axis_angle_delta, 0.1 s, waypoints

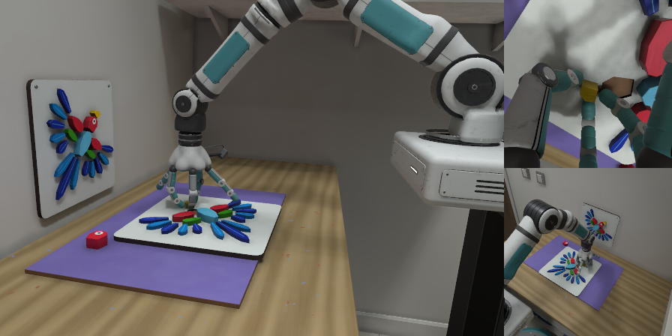R 652 -74 36, 0 -1 -100, 15 99 -1, 28, tips 0 -22 147, 112 -37 129, 13 18 147, -13 19 147, -113 -36 129. Base. Camera 335 817 350, 17 -96 -23, -98 -18 5

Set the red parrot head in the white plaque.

position: 0.0 0.0 0.7; gripper: 2.9; thumb: 0.0 0.0 0.0; index: 0.0 0.0 0.0; middle: 0.0 0.1 0.0; ring: 0.0 0.0 0.0; little: 0.0 0.0 0.0
base: 0.0 0.0 0.0
